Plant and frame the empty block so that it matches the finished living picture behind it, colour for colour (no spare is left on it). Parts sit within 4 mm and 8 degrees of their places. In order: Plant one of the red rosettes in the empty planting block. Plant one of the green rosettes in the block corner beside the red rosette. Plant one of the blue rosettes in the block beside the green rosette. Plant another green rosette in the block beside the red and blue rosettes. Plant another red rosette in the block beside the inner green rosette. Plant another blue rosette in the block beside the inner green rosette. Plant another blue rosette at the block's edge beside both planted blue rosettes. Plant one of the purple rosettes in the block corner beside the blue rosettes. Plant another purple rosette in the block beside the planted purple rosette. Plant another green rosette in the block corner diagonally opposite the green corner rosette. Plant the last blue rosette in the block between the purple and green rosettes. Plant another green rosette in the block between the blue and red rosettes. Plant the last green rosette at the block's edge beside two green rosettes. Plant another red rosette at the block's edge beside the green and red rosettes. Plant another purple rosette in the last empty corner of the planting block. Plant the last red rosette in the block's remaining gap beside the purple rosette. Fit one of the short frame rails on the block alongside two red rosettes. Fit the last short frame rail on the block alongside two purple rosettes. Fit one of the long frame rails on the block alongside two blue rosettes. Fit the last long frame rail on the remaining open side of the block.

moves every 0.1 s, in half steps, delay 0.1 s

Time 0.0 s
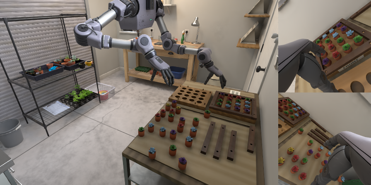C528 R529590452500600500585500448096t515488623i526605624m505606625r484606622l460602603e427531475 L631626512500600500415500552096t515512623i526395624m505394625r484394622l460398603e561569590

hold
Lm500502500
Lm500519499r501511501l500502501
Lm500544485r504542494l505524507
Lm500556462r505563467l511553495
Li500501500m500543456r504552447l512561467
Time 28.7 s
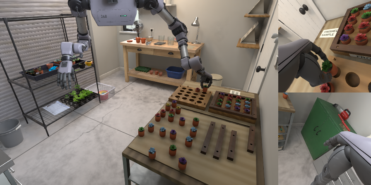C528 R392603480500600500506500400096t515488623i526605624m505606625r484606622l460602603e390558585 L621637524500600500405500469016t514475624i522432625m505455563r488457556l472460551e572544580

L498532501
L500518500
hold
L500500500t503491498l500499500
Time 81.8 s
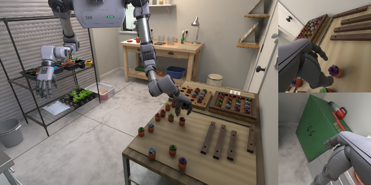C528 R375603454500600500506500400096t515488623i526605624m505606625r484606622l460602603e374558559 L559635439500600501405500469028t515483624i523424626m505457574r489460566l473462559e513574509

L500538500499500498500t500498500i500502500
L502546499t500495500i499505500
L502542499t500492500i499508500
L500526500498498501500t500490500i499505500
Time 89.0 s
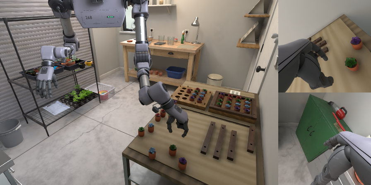C528 R375603454500600500506500400096t515488623i526605624m505606625r484606622l460602603e374558559 L541634394499600500408499540029t514484624i523424626m505457574r489460566l473462559e502569482

L473502442500512500500
L487502471
L496500491
hold
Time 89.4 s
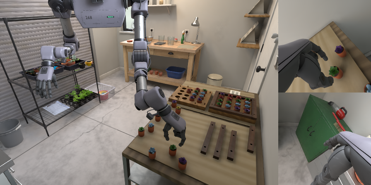C528 R376603454500600500506500400096t515488623i526605624m505606625r484606622l460602603e374558559 L537634386500600501411499545029t514484624i523424626m505457574r489460566l473462559e500565474

hold
L501522502
L501544502497502499500t501498501i500502500
L499550503t501495501i500506500
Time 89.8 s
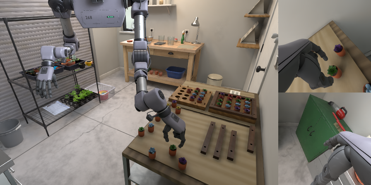C528 R376603454500600500506500400096t515488623i526605624m505606625r484606622l460602603e374558559 L537639386500600500411500545028t515484624i523424626m505457574r489460566l473462559e501564473

L500546500t500492500i499509500
L502526499t500489500i499506500
Lt500495500i500506500
Lt501500500i500502500
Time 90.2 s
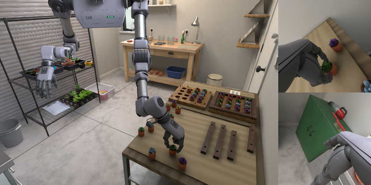C528 R376603454500600500506500400096t515488623i526605624m505606625r484606622l460602603e374558559 L537645386500600499411500545017t515476625i522431626m505457574r489460566l473462559e501562470

L500500500t501497499i500507498r500500499
Lt501492498i499510497m500500497r500500497l500500497
Lt501488497i499512496
L498496501i499510497m500500497r500500497
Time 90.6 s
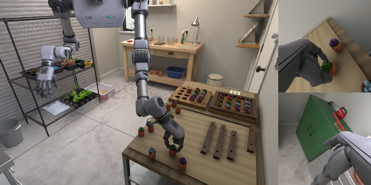C528 R376603454500600500506500400096t515488623i526605624m505606625r484606622l460602603e374558559 L537645386500600499411500545016t515476624i522433625m505456572r489460564l473462557e501562470

L500472500t501488497i499511497m500500497r500500497l500500498
L501446502m500500497l500500498
L507422510500498500500m500500497r500500497l500500498
L516414523502494499500
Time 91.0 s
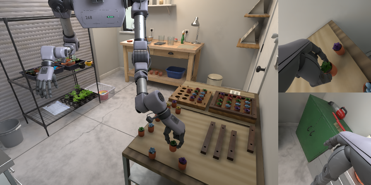C528 R375603454500600500506500400096t515488623i526605624m505606625r484606622l460602603e374558558 L538634387500600499411501545016t514476624i522433625m505456568r489460560l473462555e501566477

L538440548502488499500t503489498m500500497r500499497l500499498
L557472574500482500500
L565496588502478499500
L565500588502478499500m500499497r500499498l500499498
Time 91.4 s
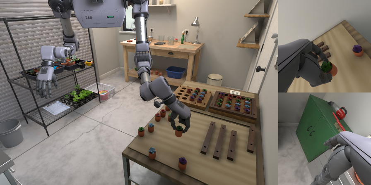C528 R376603454500600500506500400096t515488623i526605624m505606625r484606622l460602603e373558558 L548626401500600499406501533016t514476624i522433625m505456565r488459558l473461553e506571490

L565500586500480500500
L566502588501480502500
L565502586503478501500
L565502586502478499500
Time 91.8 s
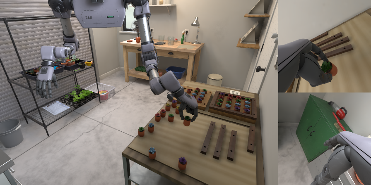C528 R375603454500600500506500400096t515488623i526605624m505606625r484606622l460602603e373558558 L563626421500600500402500518016t515476624i522433625m505455563r488458556l472460551e517573505

L564502587500480500500
L564500587500480500500
L565500586502478499500
L565500586502478499500
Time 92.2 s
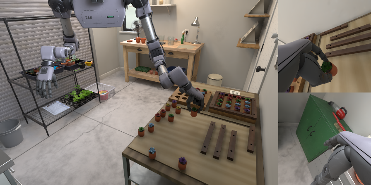C528 R376603454500600500506500400096t515488623i526605624m505606625r484606622l460602603e373558558 L577627440500600500400500502016t515476624i522433625m505455563r488458556l472460551e531570520

L566500588502478499500
L566502588500480500500
L565502584500480500500
L564500587502478499500
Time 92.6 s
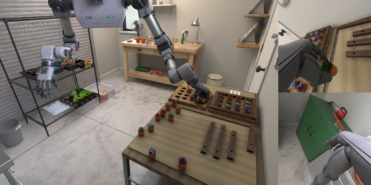C528 R376603454500600500506500400096t515488623i526605624m505606625r484606622l460602603e373558558 L592627460500600500401500485016t515476624i522433625m505455563r488458556l472460551e546560534

L563500585500480500500
L562500583501480502500
L551500566503484501500
L534500546502488499500
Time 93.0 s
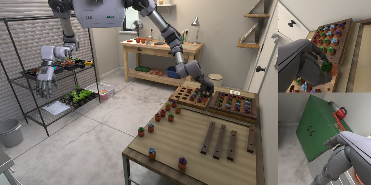C528 R376603454500600500506500400096t515488623i526605624m505606625r484606622l460602603e373558559 L605627477500600500404500471016t515476624i522433625m505455563r488458556l472460551e559546542

L517500525
hold
hold
hold
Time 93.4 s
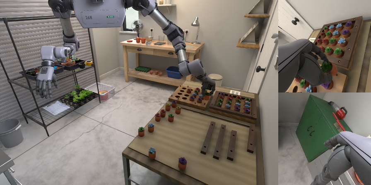C528 R375603454500600500506500400096t515488623i526605624m505606625r484606622l460602603e374558559 L607627480500600500405500469016t515476624i522433625m505455563r488458556l472460551e561544544

L500500500
hold
B497498500
B491490500
B482480500
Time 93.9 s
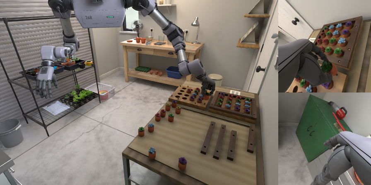C528 R374603455500600500506500400096t515488623i526605624m505606625r484606622l460602603e372558560 L606627481500600501405501469016t515476624i522433625m505455563r488458556l472460551e559544545

B473470500
B466462500
B462456500
B461456500
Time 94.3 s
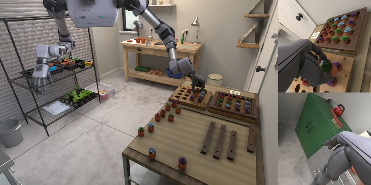C528 R357603468500600500506500400096t515488623i526605624m505606625r484606622l460602603e355558573 L589627494500600501405500469016t515476624i522433625m505455563r488458556l472460551e543544558

B462457500
B466461500
B471467500
B479477500
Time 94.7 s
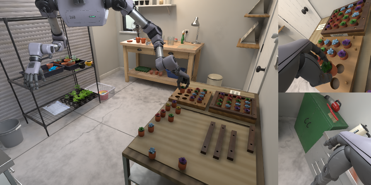C528 R339603483500600500506500400096t515488623i526605624m505606625r484606622l460602603e337558587 L570627509500600501405500469016t515476624i522433625m505455563r488458556l472460551e525544572

B489488500
hold
hold
hold
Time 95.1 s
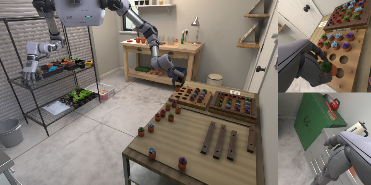C528 R336603485500600500506500400096t515488623i526605624m505606625r484606622l460602603e334558590 L567627511500600500405501469016t515476624i522433625m505455563r488458556l472460551e521544575

hold
hold
hold
L502524499
L503546501
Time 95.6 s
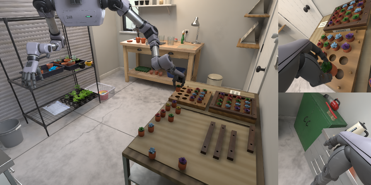C528 R336603485500600500506500400096t515488623i526605624m505606625r484606622l460602603e334558590 L568627511500600501405501469016t515476624i522433625m505455563r488458556l472460551e520546574

L500556500
L500554500
L500548500
L498536501
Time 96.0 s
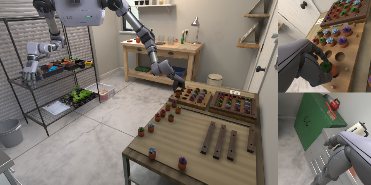C528 R336603485500600500506500400096t515488623i526605624m505606625r484606622l460602603e334558590 L568639511500600501405500469016t515476624i522433625m505455563r488458556l472460551e511555570

L500520500
hold
hold
hold
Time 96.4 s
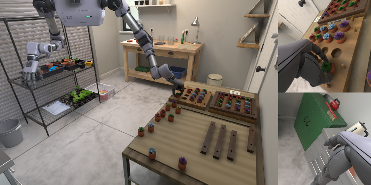C528 R336603485500600500506500400096t515488623i526605624m505606625r484606622l460602603e334558590 L568643511500600501405500469016t515476624i522433625m505455563r488458556l472460551e510557568

L500502500t501494499i500506499
Lt501500500i500501500
Lt500501500i500499500
Lt500501500
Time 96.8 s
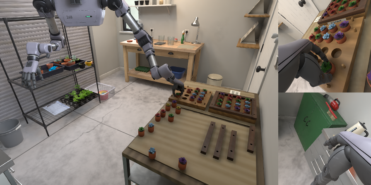C528 R336603485500600500506500400096t515488623i526605624m505606625r484606622l460602603e334558590 L568643511500600501405500469018t515477624i522432626m505455563r488458556l472460551e510557568

Lt500501500i500499500
Lt500501500i500499500
Lt500505500i500495500m500500501
Li500494500m500501505r500501505l500501504
Lm500500506r500502506l501502505
Lm500500506r500502507l500502506
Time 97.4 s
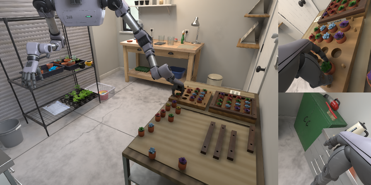C528 R336603485500600500506500400096t515488623i526605624m505606625r484606622l460602603e334558590 L568643511500600501405500469025t514482624i523426626m505456566r488459558l473461553e509557568

Lm500500506r500501505l500501505
Lm500501505r500500504
hold
Lm500500502
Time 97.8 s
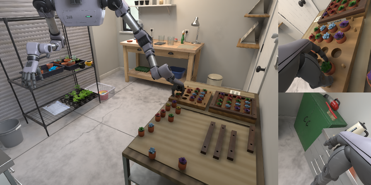C528 R336603485500600500506500400096t515488623i526605624m505606625r484606622l460602603e334558590 L568643511500600501405500469027t514483624i523425626m505457573r489460565l473463559e509557568

L500486500
L500460500
L492442484500504500500t500501500i500498500
L475436459500510500500
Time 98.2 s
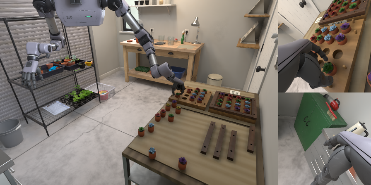C528 R336603485500600500506500400096t515488623i526605624m505606625r484606622l460602603e334558590 L567638511501600501405501469027t514483624i523425626m505456574r489460566l473463559e514553571

L458452434500518500500t501501500
L447482417501522502500
L440504407501524502500
L441508404500526500500
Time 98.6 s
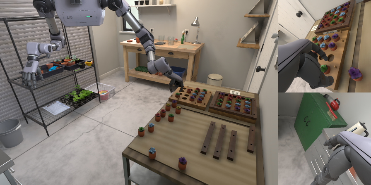C528 R336603485500600500506500400096t515488623i526605624m505606625r484606622l460602603e334558590 L558630495500600501401500483029t515483624i523423626m505456574r489460566l473463559e507559565

L443508408498524501500
L441506404498524501500
L441506404500526500500
L442506406500526500500
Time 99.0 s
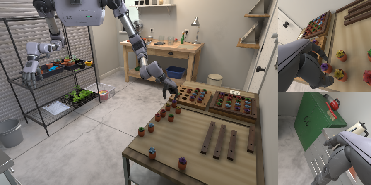C528 R336603485500600500506500400096t515488623i526605624m505606625r484606622l460602603e334558590 L544631474500600501400500502029t515484624i523423626m505456574r489460566l473463559e494569550

L443508408498524501500
L442506406497524499500
L439506405499526498500
L441506409500524500500
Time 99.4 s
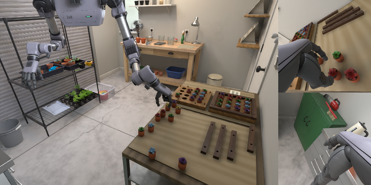C528 R336603485500600500506500400096t515488623i526605624m505606625r484606622l460602603e334558590 L531633453500600500402500521029t515484624i523423626m505456574r489460566l473463559e482572534

L442506406498524501500
L442506406498524501500
L448506419498522501500
L460504437498518501500
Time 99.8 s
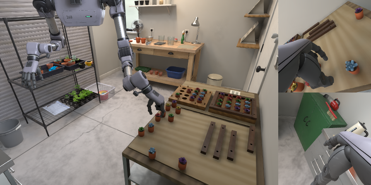C528 R336603485500600500506500400096t515488623i526605624m505606625r484606622l460602603e334558590 L518634433500600500408500539029t515484624i523423626m505456574r489460566l473463559e473569518

L477502462500510500500
hold
L499500498
hold
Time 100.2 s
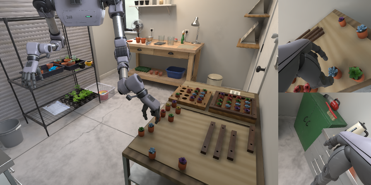C528 R336603485500600500506500400096t515488623i526605624m505606625r484606622l460602603e334558590 L514634426500600500411500545029t515484624i523423626m505456574r489460566l473463559e471568514

hold
L500522504
L502544508498500501500t500498500i500502500
L500548504t500495500i500505500
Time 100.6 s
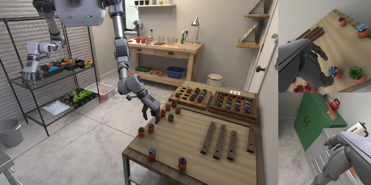C528 R336603485500600500506500400096t515488623i526605624m505606625r484606622l460602603e334558590 L514638426500600500411500545029t515484624i523423626m505456574r489460566l473463559e471568513

L501540502t500491500i499509500
L500524500t500490500i499510500
L500508500t500497499i500504499
Lt500493498i499507498m500500497r500500498l500500498
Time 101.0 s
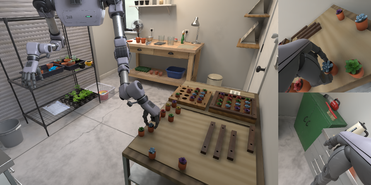C528 R336603485500600500506500400096t515488623i526605624m505606625r484606622l460602603e334558590 L514645427500600499411500545017t515476625i522431626m505456574r489460566l473463559e471567511

Lt501489498i499510497r500500497
Lm500500497l500500497
Lm500500497r500500497
L500496500t502490498i499510498m500500497r500500497l500500498
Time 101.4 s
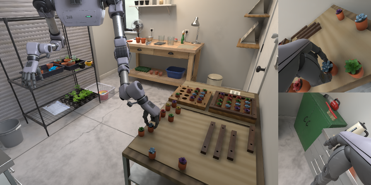C528 R336603485500600500506500400096t515488623i526605624m505606625r484606622l460602603e334558590 L514645427500600499411500545015t514475624i522432625m505456571r489460563l473463557e471567511

L500476500m500500497l500500498
L500450500i499511497m500500497r500500497l500500498
L506424508500498500500
L516414519500496500500m500500497r500499497l500499498
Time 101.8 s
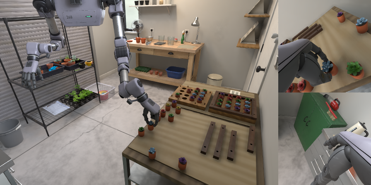C528 R336603485500600500506500400096t515488623i526605624m505606625r484606622l460602603e334558590 L514638427500600499411500545015t514475624i522432625m505456567r489460559l473463554e471569516

L538438544502488499500
L558470567502480499500m500500497l500499498
L566492579500476500500m500499498r500499499
L568500582500476500500
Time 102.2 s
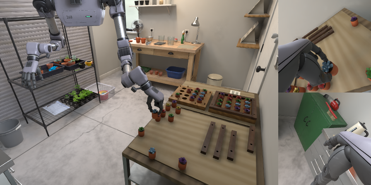C528 R336603485500600500506500400096t515488623i526605624m505606625r484606622l460602603e334558590 L524626438500600499406500534015t514475624i522433625m505456564r488459557l473462552e479571528

L566504579501478502500m500499499r500499499l500499499
L570504581503476501500
L570504581502476499500
L567504580500476500500
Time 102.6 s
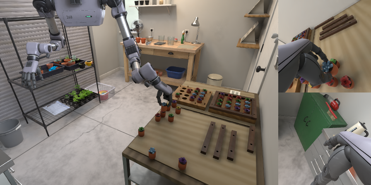C528 R336603485500600500506500400096t515488623i526605624m505606625r484606622l460602603e334558590 L539627456500600500401500517016t514475624i522433625m505455563r488458556l472461551e491569540

L568502582500476500500
L567502580502476499500
L566504579502476499500
L567504580502476499500
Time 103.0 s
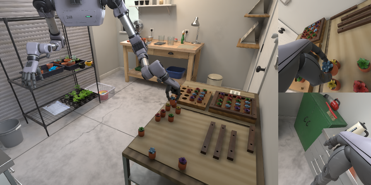C528 R336603485500600500506500400096t515488623i526605624m505606625r484606622l460602603e334558590 L554628474500600500400500499016t514475624i522433625m505455563r488458556l472461551e504564552

L568502582500478500500t503489497r500499500l500499500
L566502579500478500500
L566502579502476499500
L564504578502476499500
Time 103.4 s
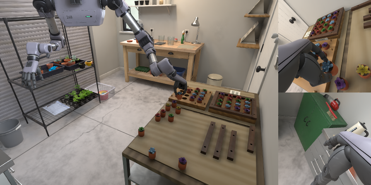C528 R336603485500600500506500400096t515488623i526605624m505606625r484606622l460602603e334558590 L568629492500600500402500481016t515475624i522433625m505455563r488457556l472460551e515554561

L551502562500482500500
L535502543500488500500
L519500520
L505500506
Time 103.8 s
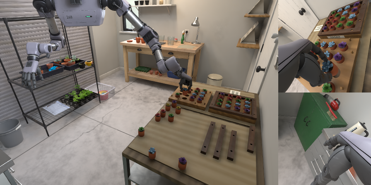C528 R336603485500600500506500400096t515488623i526605624m505606625r484606622l460602603e334558590 L579629504500600500405500469016t515475624i522433625m505455563r488457556l472460551e520549565

hold
hold
L499520503
L499540507
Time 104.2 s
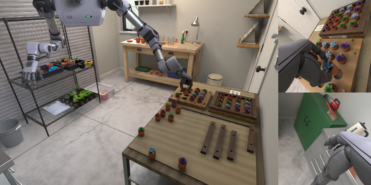C528 R336603485500600500506500400096t515488623i526605624m505606625r484606622l460602603e334558590 L579630504500600500405500469016t515475624i522433625m505455563r488457556l472460551e519550564

L496548506
L498544501
L499540498
L498534501
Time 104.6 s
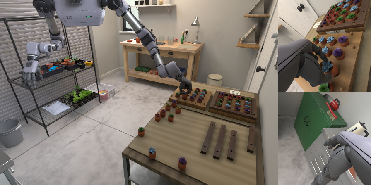C528 R336603485500600500506500400096t515488623i526605624m505606625r484606622l460602603e334558590 L579640505500600500405500469016t515475624i522433625m505455563r488457556l472460551e513556559

L498518501
L500504500
hold
hold
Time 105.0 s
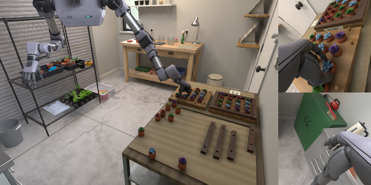C528 R336603485500600500506500400096t515488623i526605624m505606625r484606622l460602603e334558590 L578643505500600500405500469016t515475624i522433625m505455563r488457556l472460551e512558558

hold
L500502500t501492498i499508498
Lt501497500i500503500
L500502500t500501500i500499500
hold
Lt500501500i500499500
Li500499500
L500498500t500503500i500497500
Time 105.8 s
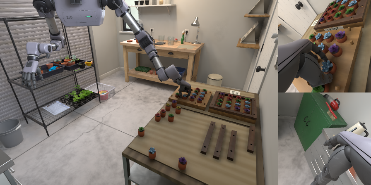C528 R336603485500600500506500400096t515488623i526605624m505606625r484606622l460602603e334558590 L578644505500600500405500469019t515477624i522431626m505455563r488457556l472460551e512558558

L500482500t500505500i500495500m500501503r500501503l500501502
L501460497t500501500i500499500m500501506r500501505l500501504
L492442484t500503500i500497500r500501505l500501504
L480434465500504500500t500504500i500497500m500500506r500501505l500501505
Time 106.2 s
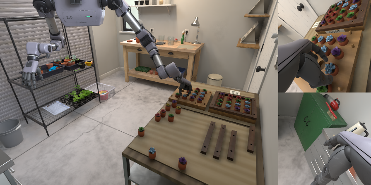C528 R336603485500600500506500400096t515488623i526605624m505606625r484606622l460602603e334558590 L578636504501600500405501469023t515480624i523428626m505456568r488458560l472461554e516554562

L466456441501508502500i500496500m500500506r500501505l500501504
L455490424501510502500r500501504l500501504
L447506412500510500500r500501503l500501502
L449510416500512500500m500500501
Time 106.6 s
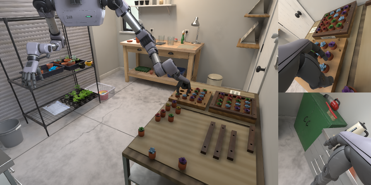C528 R336603485500600500506500400096t515488623i526605624m505606625r484606622l460602603e334558590 L569631488500600500403500476029t515484624i523424626m505456574r489459565l473462559e511559554

L450510413500512500500
L450510413500510500500
L450510413498510501500
L452508417500512500500
